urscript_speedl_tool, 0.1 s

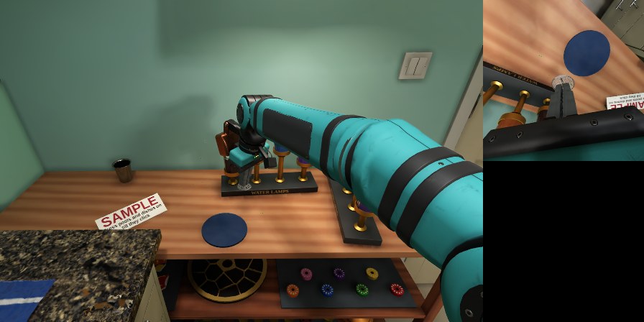R -1 463 641, -15 98 13, -70 -2 -72, 2. Base. Camera 609, -1 53 85, 100 2 0

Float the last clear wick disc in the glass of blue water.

speedl(in_tool([-0.030, -0.146, -0.141, 0.13, -0.07, 0.65]), a=5)
rq_move(255)
set_base([0.000, 0.000, 0.00])
